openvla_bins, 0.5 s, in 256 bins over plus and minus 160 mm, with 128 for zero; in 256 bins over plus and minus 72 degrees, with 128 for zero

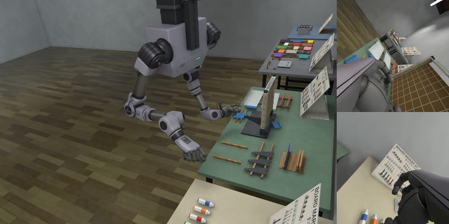R 124 235 1198, 20 95 23, 72 2 -70, 29, tips 15 16 109, 24 77 109, 5 44 74, -11 40 66, -27 37 60. L 509 -24 1814, 97 1 -23, -23 31 -92, 29, tips 16 -16 108, 24 -77 110, 5 -43 75, -11 -40 66, -27 -38 60. Base. Camera 1095, -10 -87 -49

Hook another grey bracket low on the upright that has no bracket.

128 128 128 128 128 128 77 128 128 128 128 128 128 128 128 128 128 128 128 128 128 128 128 128 128 128 128 128 79 128 128 128 128 128 128 128 128 128 128 128 128 128 128 128 188 73 114
